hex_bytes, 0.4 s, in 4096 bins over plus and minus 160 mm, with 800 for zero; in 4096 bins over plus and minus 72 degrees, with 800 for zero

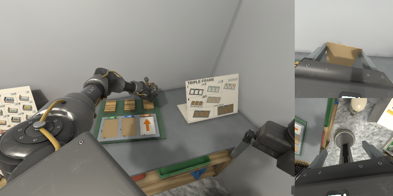R 274 323 112, 0 100 0, 74 0 -67, 110. L 3 568 795, -9 33 94, 100 0 9, 99. Head 42 41. Camera 732, 0 66 75, 100 0 0

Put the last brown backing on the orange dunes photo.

8008008008008008000007927BB5ED7E95DF803272800800
